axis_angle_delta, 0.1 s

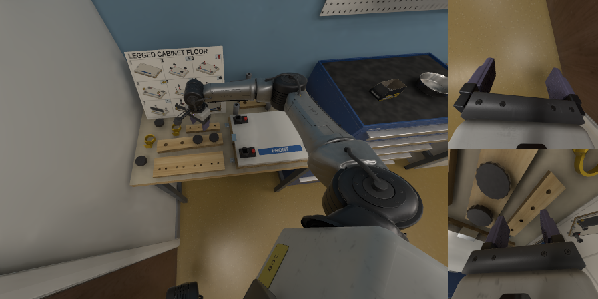R 564 -322 908, 1 2 -100, 100 5 1, 58. L 77 361 393, -31 44 -84, 93 31 -19, 94. Base. Head -51 62. Camera 200 -50 1470, 30 -37 -88, -78 -63 0

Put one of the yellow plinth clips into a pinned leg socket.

right position: 5.9 2.8 -0.2; rotation: -0.06 -0.05 1.00 6.5
left position: 0.0 0.0 0.0
base: 0.0 0.0 0.0
head: 0.1 0.0
